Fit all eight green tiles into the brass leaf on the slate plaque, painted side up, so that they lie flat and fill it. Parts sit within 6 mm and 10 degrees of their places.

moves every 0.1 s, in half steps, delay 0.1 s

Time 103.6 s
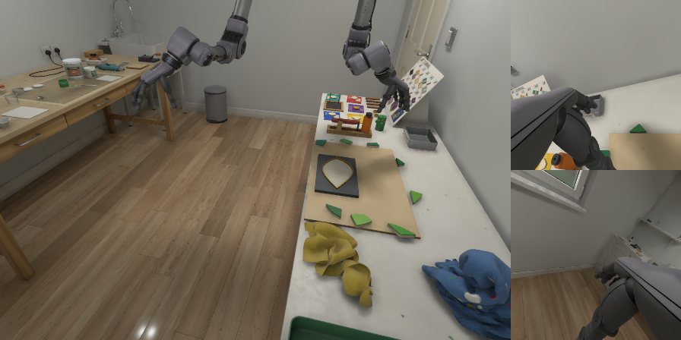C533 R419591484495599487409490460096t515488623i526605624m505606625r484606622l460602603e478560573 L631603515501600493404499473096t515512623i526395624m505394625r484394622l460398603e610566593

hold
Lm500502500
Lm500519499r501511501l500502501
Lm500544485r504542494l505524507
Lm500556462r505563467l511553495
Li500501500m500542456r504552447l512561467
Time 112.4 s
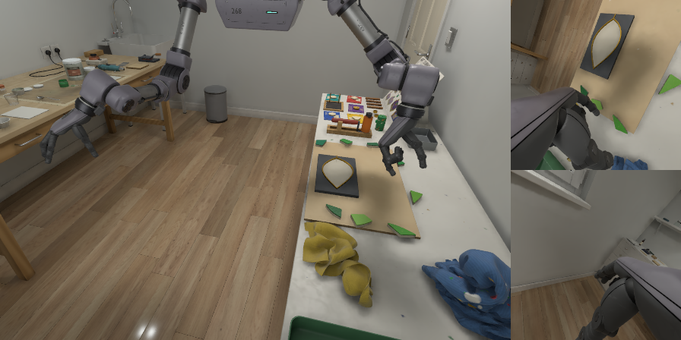C533 R368612438495599487409490460096t515488623i526605624m505606625r484606622l460602603e426582527 L601606416535577447568440458043t515493624i524414626m505457574r489460566l473462559e615563506

L500504498500496502500t500497500i500502500
L501508494503490503500t500493500i500505500
L502520489510476508500t500490500i499509500
L502532483515462513500t500490500i499510500
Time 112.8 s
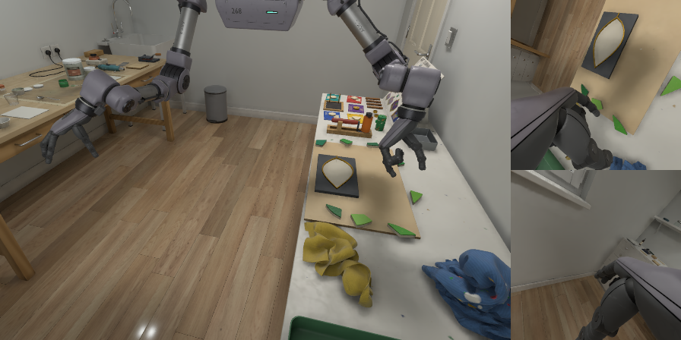C533 R368613438495599487409490460096t515488623i526605624m505606625r484606622l460602603e427582527 L602609415537580453574444463035t515488624i524419626m505457574r489460566l473462559e612565504

L503542479517450519500t500501500i500503500
L506546474518440522500t500494499i499508498m500500499r500500499l500500499
L508546473516438525500t500503500i500503500m500499500r500499500l500501500
L508546473513438528500t500498500i500503500m500500501r500500501
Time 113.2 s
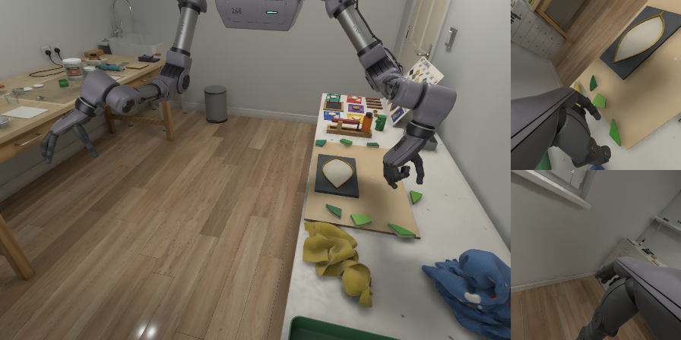C533 R368613438495599487409490460096t515488623i526605624m505606625r484606622l460602603e427582527 L603618411538590480591460491025t515482624i523428625m505456574r489460566l473462559e605567495

L508548475509438531500t500497500m500500501r500500501
L511548477507438531500t500489499i499510498m500500499r500500499l500500499
L513548476502438533500t500499500i500501500m500500499r500500499l500499500
L513546478497438532500t500500501
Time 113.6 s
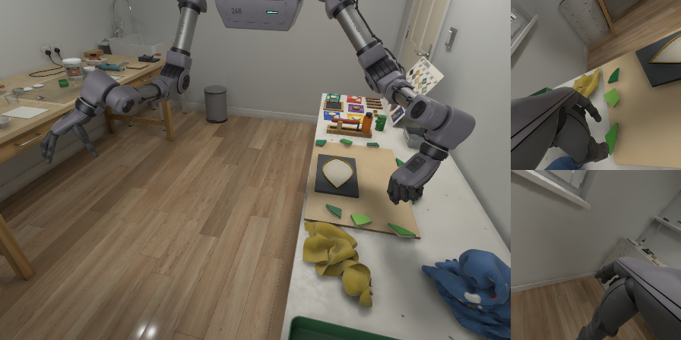C533 R368613437495599487409490460096t515488623i526605624m505606625r484606622l460602603e427582527 L604629406520598499593481532017t515477624i522433625m505456574r489460566l473463559e603565490

L514548480495438530500t500502501m500500501l500500501
L510550483492442529500i500498500r500500501
L507546488493456520500
L505540495495474512500
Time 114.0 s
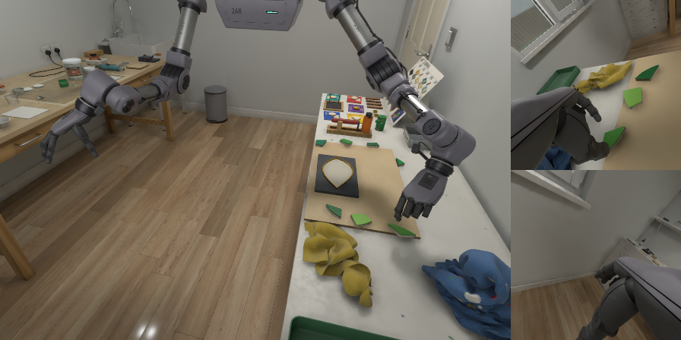C533 R368613438495599487409490460096t515488623i526605624m505606625r484606622l460602603e426582527 L605639403500600500574500567022t515479625i523428625m505456575r489460566l473462560e603565490

L503528495495486505500
L501514498
L500506500
hold
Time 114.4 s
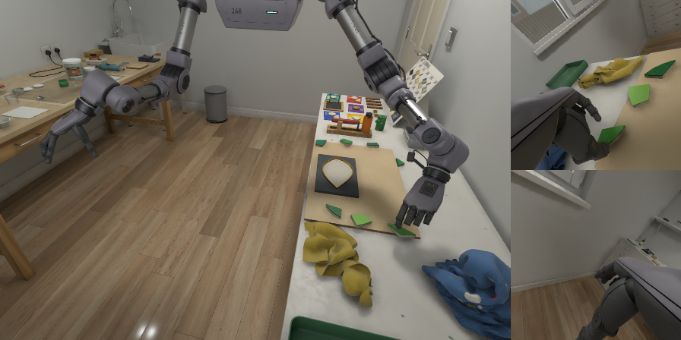C533 R368613438495599487409490460096t515488623i526605624m505606625r484606622l460602603e426582527 L606643402498600498570503571022t515479625i523428625m505456575r489460566l473462560e602566490

hold
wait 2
L500506500
L500514500
L500522500
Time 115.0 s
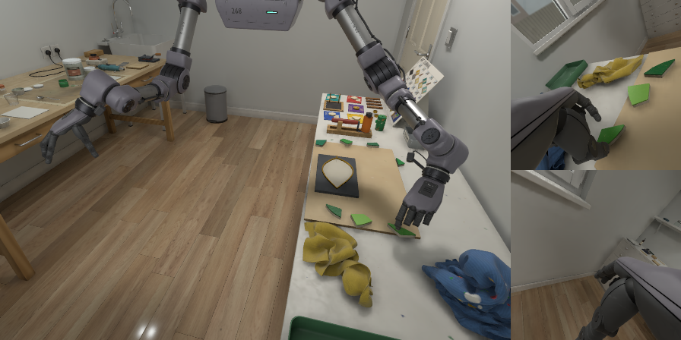C533 R368613438495599487409490460096t515488623i526605624m505606625r484606622l460602603e426582527 L606644402498600498570503571022t515479625i523428625m505456575r489460566l473462560e601566489

L500524502
L500520500
L498516500500502500500t500496499i500501500
L498510500t500493499i500504500
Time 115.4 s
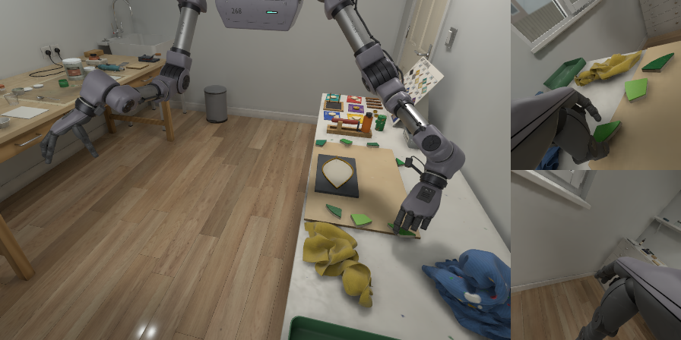C533 R368613438495599487409490460096t515488623i526605624m505606625r484606622l460602603e427582527 L606648402498600498570503571022t515479625i523428625m505456575r489460566l473462560e599566486

L500506500500500500500
Lt500496500i500504500
Lt500497500i500504500
L500500500t500497500i500504500
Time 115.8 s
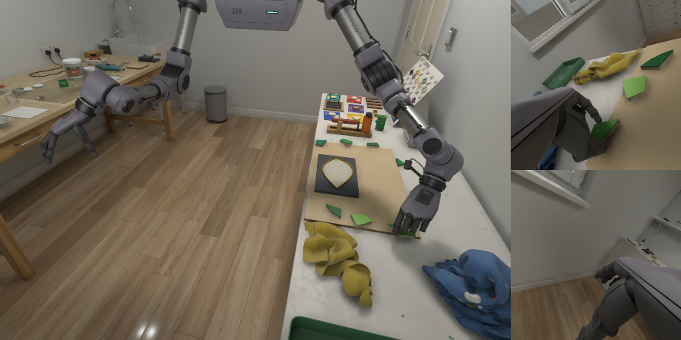C533 R368613438495599487409490460096t515488623i526605624m505606625r484606622l460602603e427582527 L606649402498600498571503571013t515473624i522433626m505456575r489460566l473462560e598566485

Lt500501500i500501500
Lt500496499i499505499m500500499r500500499l500500499
Lt501491498i500509498m500500497r500500497l500500497
Lt501489497i499510497
Lm500500497r500500497
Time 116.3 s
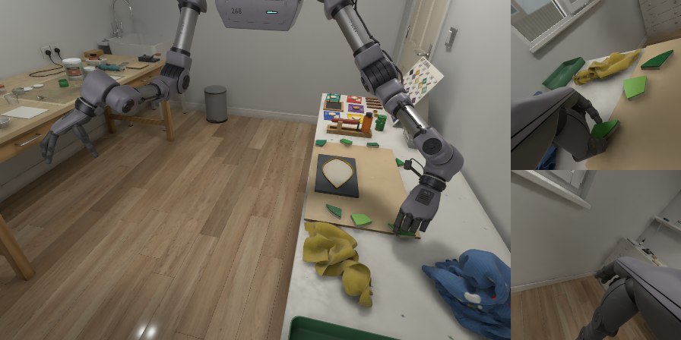C533 R368613438495599487409490460096t515488623i526605624m505606625r484606622l460602603e426582527 L606649402498600498571503571011t515472624i522434626m505456572r489460564l473462557e598566485

L500498500i499510497m500500497r500500497l500500498
L500492500t502491498i499509497m500500497l500500498
L500486500t502492499i499508498m500500497r500500497l500500498
L500480500m500500497r500500497l500500498
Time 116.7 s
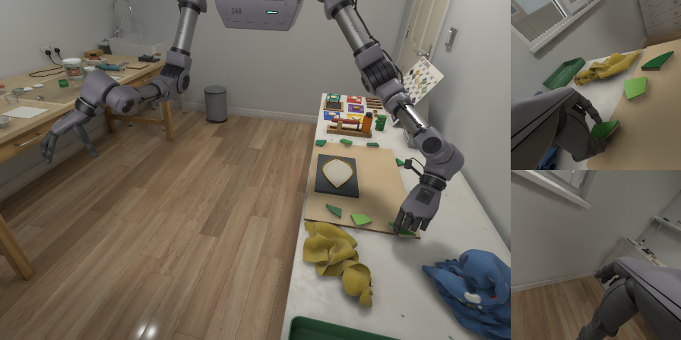C533 R368613438495599487409490460096t515488623i526605624m505606625r484606622l460602603e426582527 L606648402498600498571503571011t514472624i522435625m505456569r489460561l473462555e599566486

L499468506500496500500m500500497l500499498
L496450519500490500500t502492498m500500497r500499497l500499498
L489452550500480500500m500500497l500499498
L476470582500466500500m500499498
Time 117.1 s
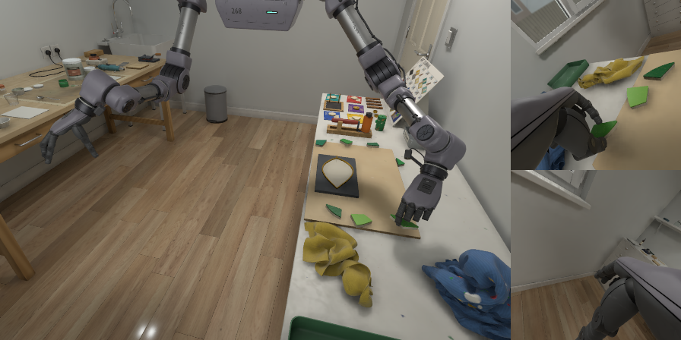C533 R368613437495599487409491460096t515488623i526605624m505606625r484606622l460602603e426582527 L605639407499600498565502576010t515471624i522435625m505456565r488459557l473461553e608567501

L465490609500454502500r500499499l500499499
L458498623500446502500r500499500
L457500628499444502500i499507498
L456500626499444502500
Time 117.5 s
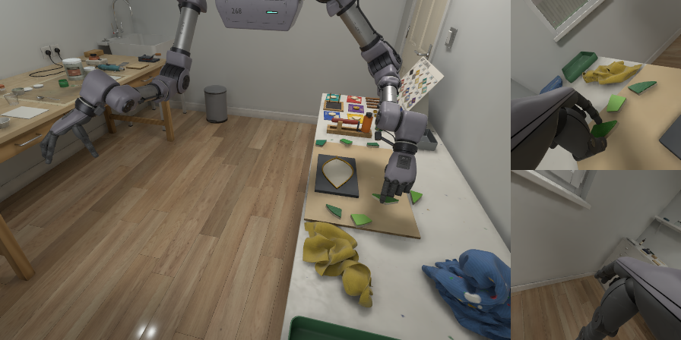C533 R368613438495599487409491460096t515488623i526605624m505606625r484606622l460602603e426582527 L597638431500600498533502594011t515471624i522435625m505455564r488458557l472461552e617565532

L458500625499444502500
L460502625498444500500
L460502625500444500500
L461502627500442500500
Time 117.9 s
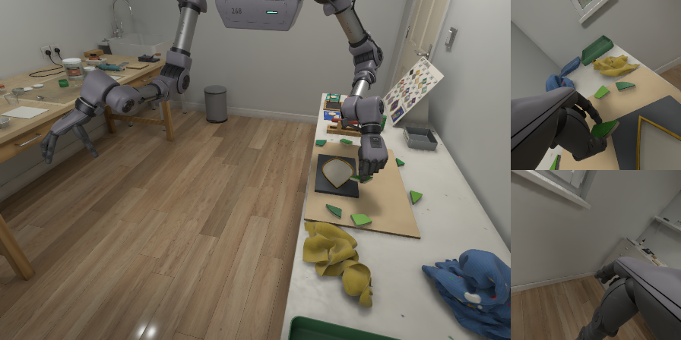C533 R368613438495599487409491460096t515488623i526605624m505606625r484606622l460602603e426582527 L588637458500600497493503600011t515471624i522435625m505455564r488458557l472461552e607566559

L463504626500444500500
L463504626502444500500
L464506616502448500500
L469512594502458500500
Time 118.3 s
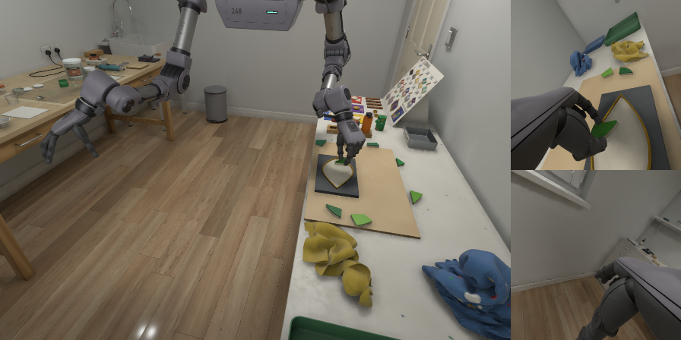C533 R367613438495599487409490460096t515488623i526605624m505606625r484606622l460602603e426582527 L580637484501600497454503589011t515471624i522435625m505455564r488458557l472461552e579565584

L482516562500474500500
L491518533500486500500
R502500500 L497518513
L498512500
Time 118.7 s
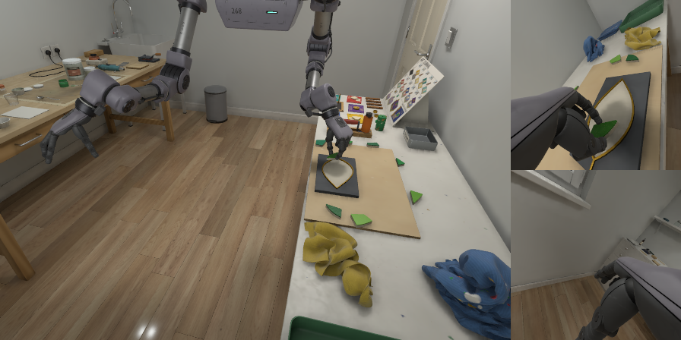C533 R368613438495599487409490460096t515488623i526605624m505606625r484606622l460602603e427582527 L577641492502600497443503582011t515471624i522435625m505455564r488458557l472461552e569563589

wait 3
L500500500
hold
hold
L498502500503496497500
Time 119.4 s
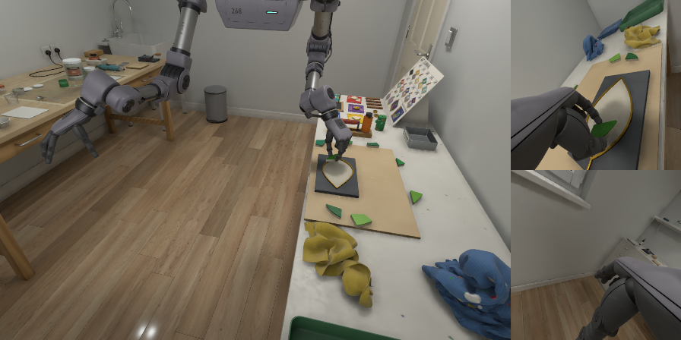C533 R368613438495599487409490460096t515488623i526605624m505606625r484606622l460602603e427582527 L577641492501600497443503582011t515471624i522435625m505455564r488458557l472461552e569563589

L496504501502492493500
L494506499502494493500
L496508501501496498500
L500510500
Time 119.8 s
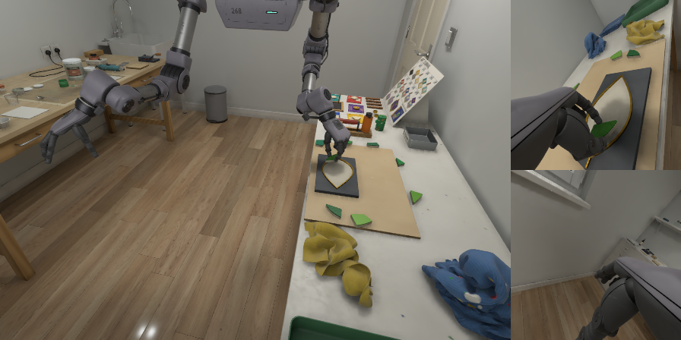C533 R368613438495599487409490460096t515488623i526605624m505606625r484606622l460602603e427582527 L576643493505600499440504580011t515471624i522435625m505455564r488458557l472461552e565565588

L500510498500500500500
L500508498
L500506500
L502508500502500501500
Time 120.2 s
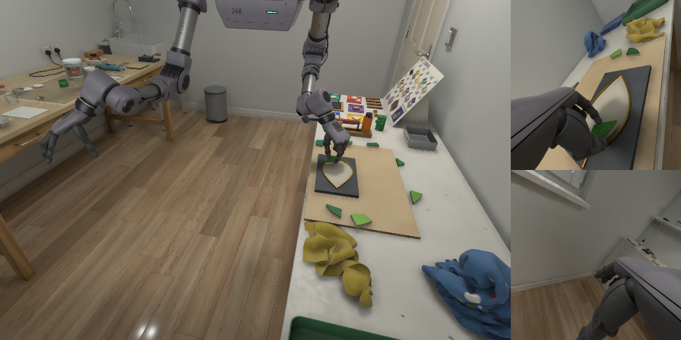C533 R368613438495599487409490460096t515488623i526605624m505606625r484606622l460602603e427582527 L576645492505600499440504580011t515471624i522435625m505455564r488458557l472461552e565566587

L502508500505500503500
L501504498509500504500
L500502498514500505500
L496502499507500502500
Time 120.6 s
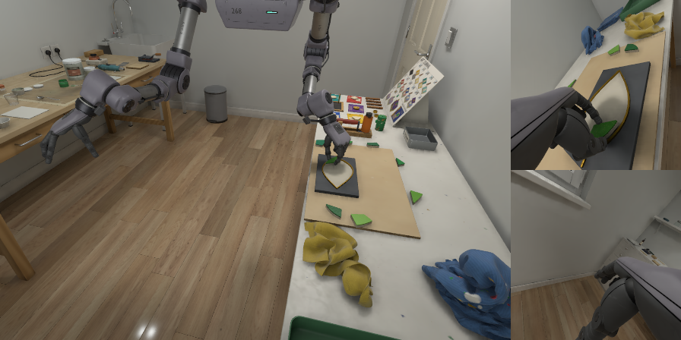C533 R368613438495599487409490460096t515488623i526605624m505606625r484606622l460602603e427582527 L576646492502600506440497580011t515471624i522435625m505455564r488458557l472461552e566567585

L494502501500500500500
L497502505
Lt501495499i500505499
L502500500502500501500t500499500i500502500
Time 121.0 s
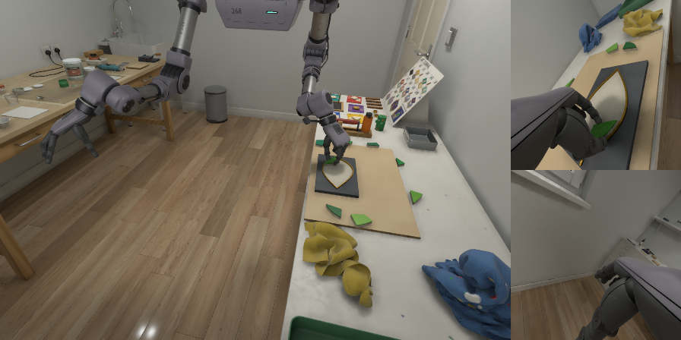C533 R368613438495599487409490460096t515488623i526605624m505606625r484606622l460602603e427582527 L576646492502600506440497580011t515471624i522435625m505455564r488458557l472461552e565567585

Lt500501500i500500499
L500500500500500500500i500499500
Lt500501500
Lt500501500i500499500
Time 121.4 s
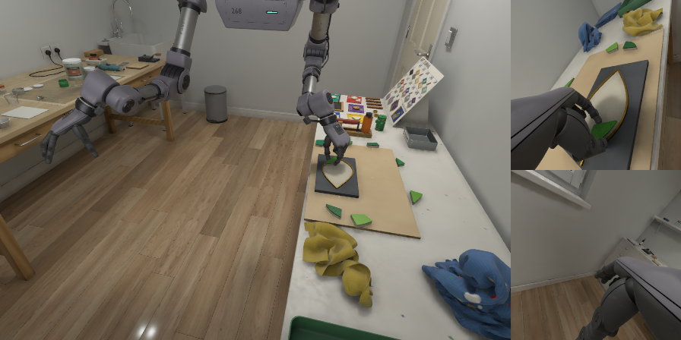C533 R368613438495599487409490460096t515488623i526605624m505606625r484606622l460602603e427582527 L576646493502600506440496580013t515473624i522433626m505455564r488458557l472461552e566567585

Li500499500
hold
Lt500502500m500501503r500501503l500501503
Lm500501507r500501505l500501504
Lm500501507r500501505l500502505
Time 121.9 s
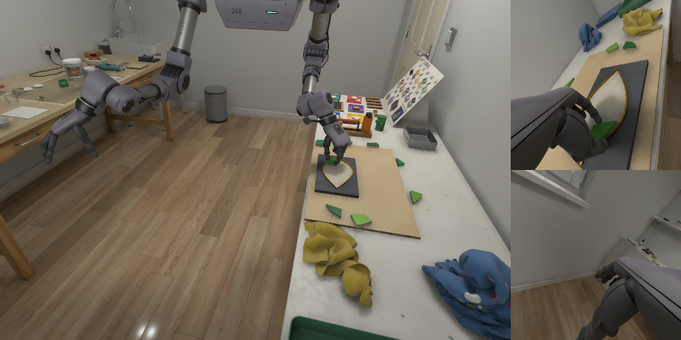C533 R368613438495599487409490460096t515488623i526605624m505606625r484606622l460602603e427582527 L576646493502600506440496580015t515474624i522432625m505456565r488458558l473461553e566567585

Lm500500506r500501505l500501504
L500494500m500500504r500501504l500501503
L500490500r500501503l500500502
L500484500r500500502
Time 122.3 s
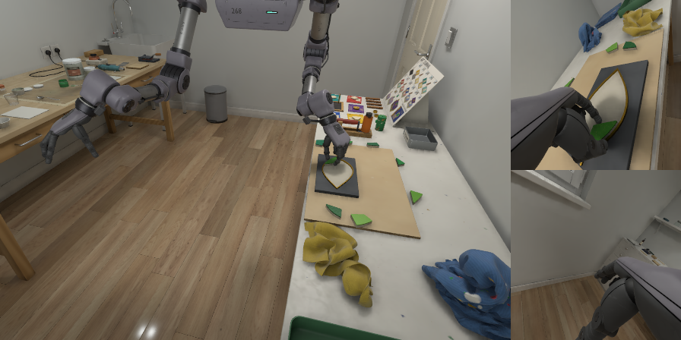C533 R368613438495599487409490460096t515488623i526605624m505606625r484606622l460602603e427582527 L576645493502600506440496580015t515475624i522432625m505456573r489460565l473463558e565567585

L500476500m500500501l500500501
L502456500
L502436500
L500420500
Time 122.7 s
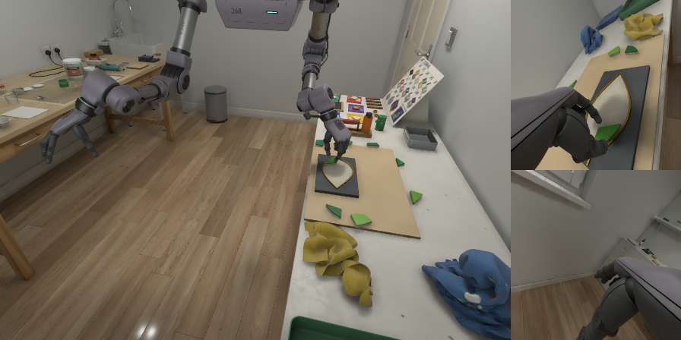C533 R368613438495599487409490460096t515488623i526605624m505606625r484606622l460602603e427582527 L576638492502600506440496580015t515475624i522432625m505456574r489460566l473463559e565565588

L500414500
L500424500
L500442500
L500468500
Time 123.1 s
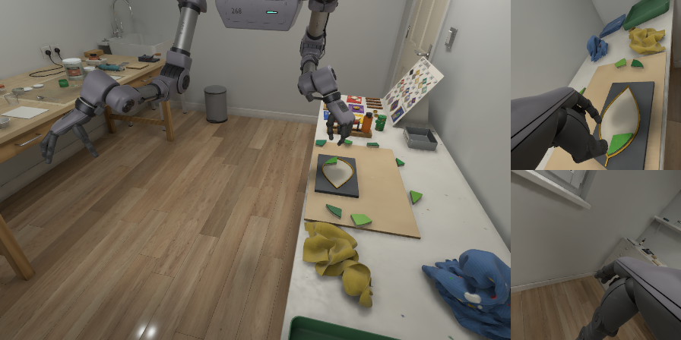C533 R368613438495599487409490460096t515488623i526605624m505606625r484606622l460602603e427582527 L576621492502600506440496580015t515475624i522432625m505456574r489460566l473463559e561563590

hold
hold
L500500500
hold
B501498505
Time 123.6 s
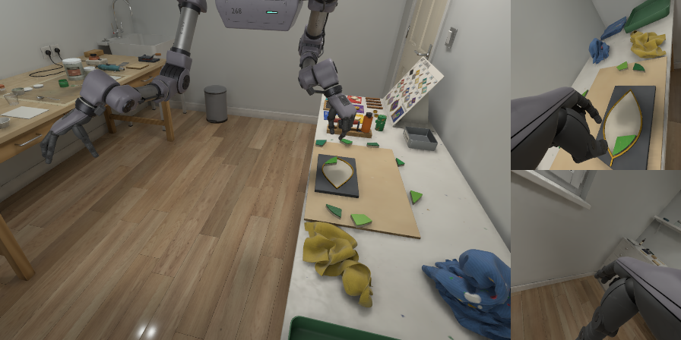C533 R368613438495599487409490460096t515488623i526605624m505606625r484606622l460602603e427582527 L576619493502600506440496580015t515475624i522432625m505456574r489460566l473463559e561563591

B502493515
B505487526
B508482536
B510478546
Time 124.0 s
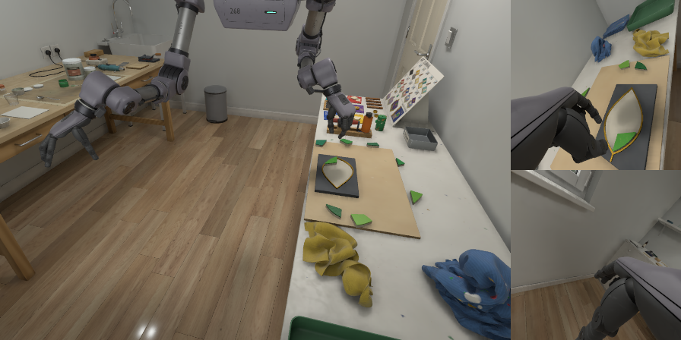C533 R370613430496599487411490455096t515488623i526605624m505606625r484606622l460602603e423582521 L575619496501600506436496576015t515475624i522432625m505456574r489460566l473463559e553563594

B512474555
B514470564
B515467569
B517464575
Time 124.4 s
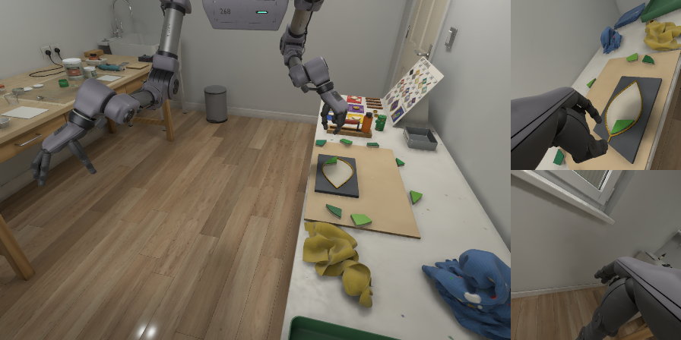C533 R380613407498599487420490441096t515488623i526605624m505606625r484606622l460602603e417582504 L571619506500600506424496565015t515475624i522432625m505456574r489460566l473463559e532563599

B518463578
B519462581
B518462581
B518462581
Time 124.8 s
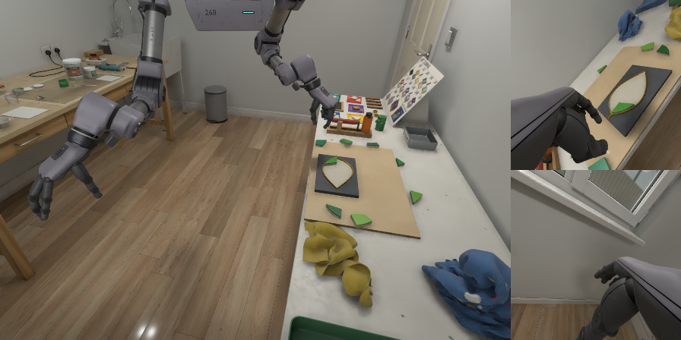C533 R400613377501599487436490424096t515488623i526605624m505606625r484606622l460602603e414582480 L563619518499600506411496545015t515475624i522432625m505456574r489460566l473463559e502562599

B518463578
B517464575
B516467570
B515469566
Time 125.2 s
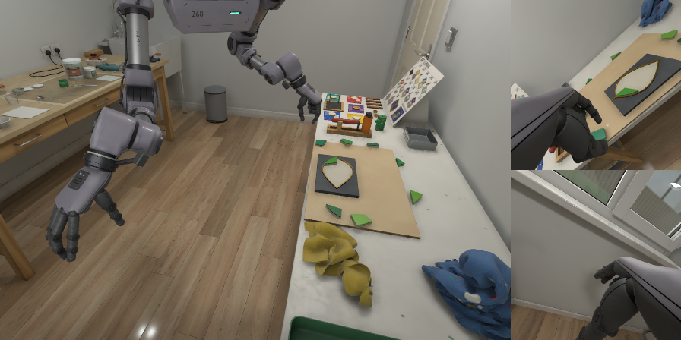C533 R426613353504599487455490411096t515488623i526605624m505606625r484606622l460602603e415582457 L552619527497600506403496524015t515475624i522432625m505456574r489460566l473463559e475562593

B512473557
B510476549
B508481540
B506486529
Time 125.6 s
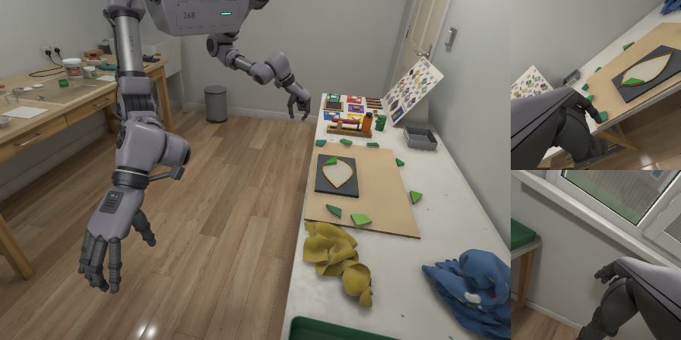C533 R447613340506599488470490405096t515488623i526605624m505606625r484606622l460602603e419582442 L543619533497600505400496507015t515475624i522432625m505456574r489460566l473463559e458563586

B504491519
B502496508
hold
hold
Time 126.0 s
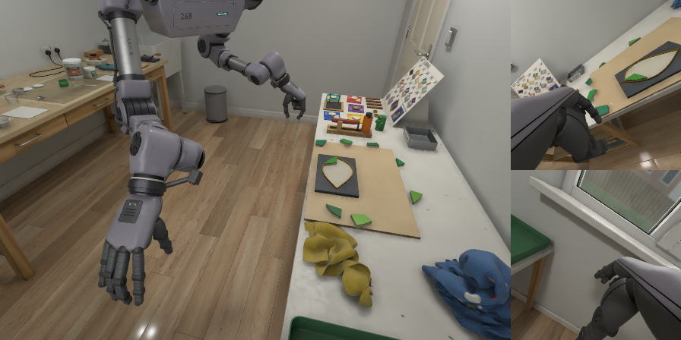C533 R454613337507599488475490404096t515488623i526605624m505606625r484606622l460602603e421582439 L541619534496600505400496503015t515475624i522432625m505456574r489460566l473463559e455563583

hold
hold
hold
L506502501t500502500i500498500
L518506500498500500500t500505500i500495500
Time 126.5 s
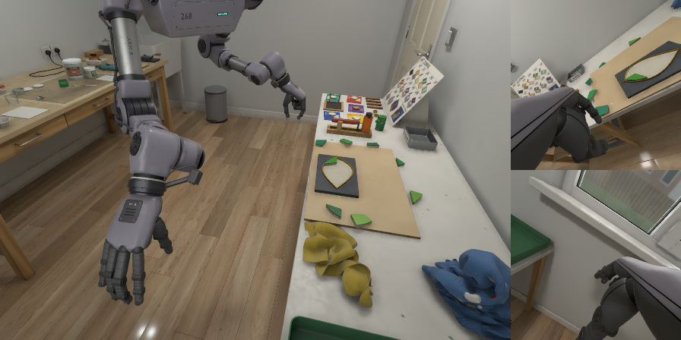C533 R453613337507599488474490404096t515488623i526605624m505606625r484606622l460602603e421582439 L541619534496600505400496503016t515475624i522432625m505456574r489460566l473463559e456563584

L548512501496500499500t500508500i501492500
L575520503494502499500t500510500i501490500
L598524505492502500500t500511500i501490500
L614526503489502498500
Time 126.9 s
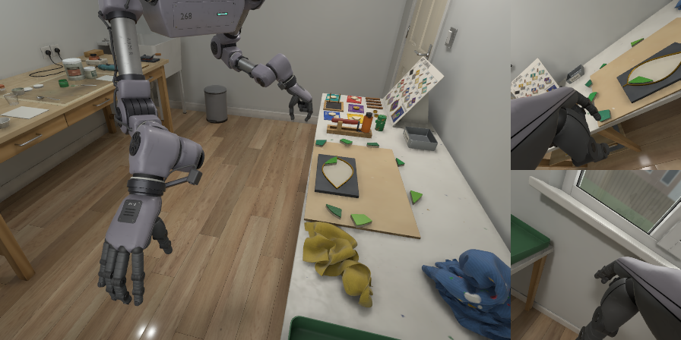C533 R453613337507599488474490404096t515488623i526605624m505606625r484606622l460602603e421582439 L552622534496600502400496504029t515484624i523423626m505456574r489460566l473463559e482564599

L618526502489502498500
L620528502489502498500
L620528502491502498500
L618528502491502498500
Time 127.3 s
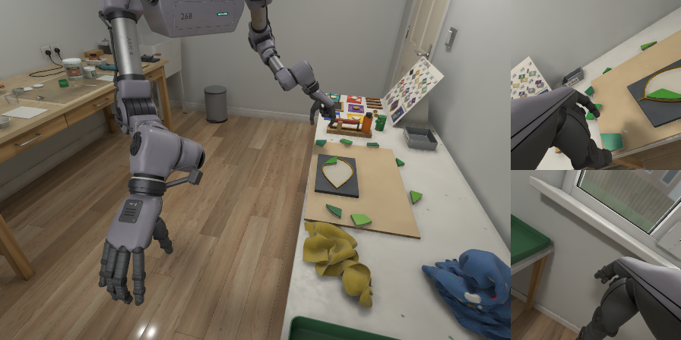C533 R454613337507599488474491404096t515488623i526605624m505606625r484606622l460602603e421582439 L577628535497600494400497505038t515490624i524418625m505456574r489460566l473463559e518556608

L616528503489504498500
L618528504489504498500
L618528504489502498500
L616530503489502498500
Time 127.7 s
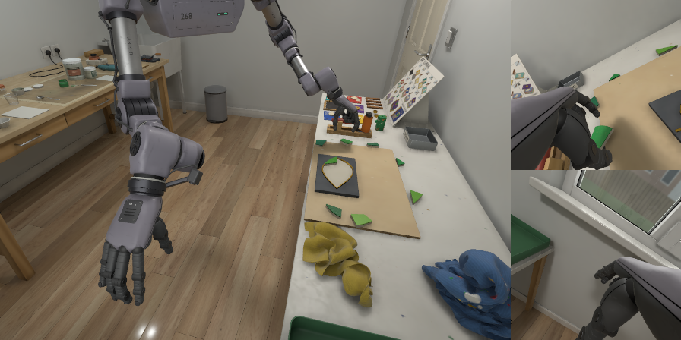C533 R453613337507599488474490404096t515488623i526605624m505606625r484606622l460602603e421582439 L603634535497599487400498507038t515490624i524418625m505456574r489460566l473463559e534554603

L609530500491502498500
L601530500491502498500
L576528500493502498500
L549526500
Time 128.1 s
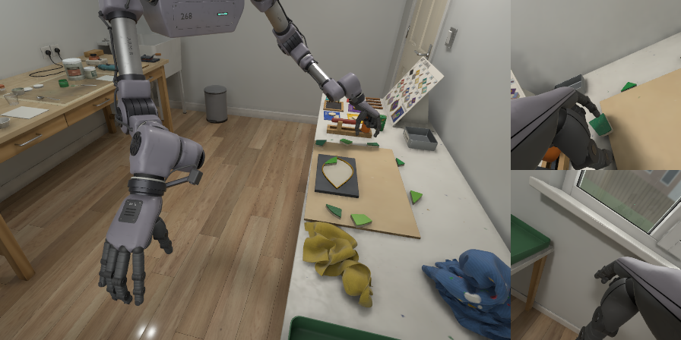C533 R454613337507599488474490404096t515488623i526605624m505606625r484606622l460602603e421582439 L626640536497598479400499509038t515490624i524418625m505456574r489460566l473463559e541562591

L522520499500500498500
L506512499
L500506500500500500500
hold
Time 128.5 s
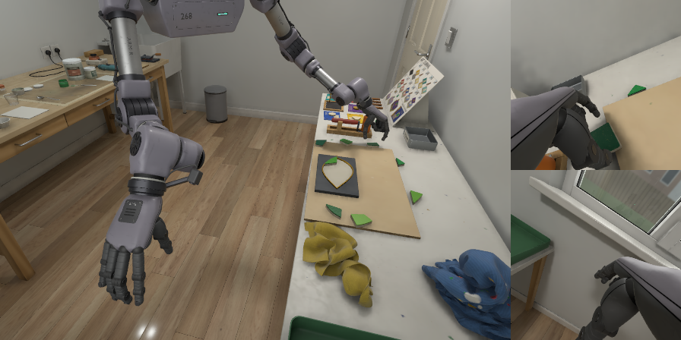C533 R453613337507599488474490404096t515488623i526605624m505606625r484606622l460602603e421582439 L630643536497598478400499509038t515490624i524418625m505456574r489460566l473463559e542565587

hold
hold
hold
L498508500502498500500
L500518498503496497500
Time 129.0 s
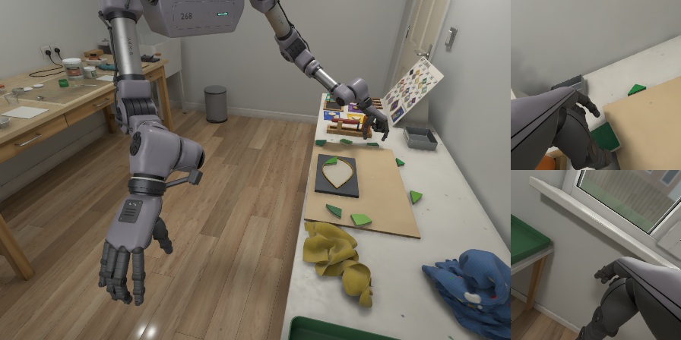C533 R453613337507599488474490404096t515488623i526605624m505606625r484606622l460602603e421582439 L630644536497598478400499509038t515490624i524418625m505456574r489460566l473463559e541565586

L500524498
L500524500502498500500
L500522500
L500518498502500500500t501497500i500502500
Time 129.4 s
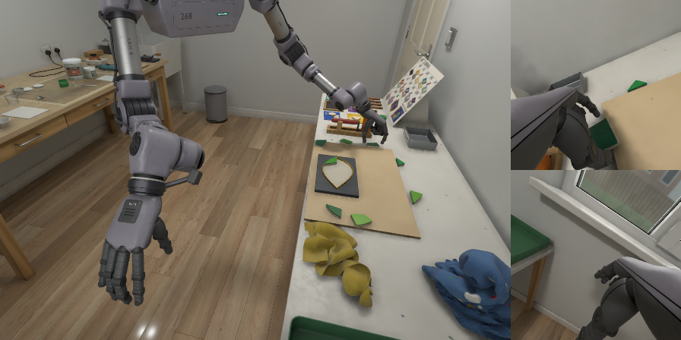C533 R453613337507599488474490404096t515488623i526605624m505606625r484606622l460602603e421582439 L630648536499598480400500507038t515490624i524418625m505456574r489460566l473463559e540569582

Lt500494500i499505500
L500506500
Lt500496500i500505500
Lt500497500i499505500
